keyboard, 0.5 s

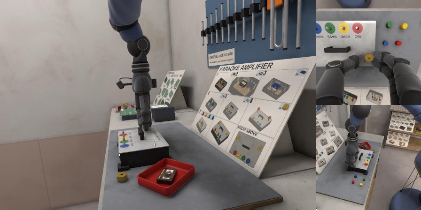R -57 167 672, 0 100 1, -14 -1 99, 22, tips 0 -23 176, 15 21 177, -15 22 178. Base. Camera 252, -1 16 99, 100 7 0

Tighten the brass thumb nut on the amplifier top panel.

> d2 w1 q50 z2 thumb 0 -1 1 index 0 1 1
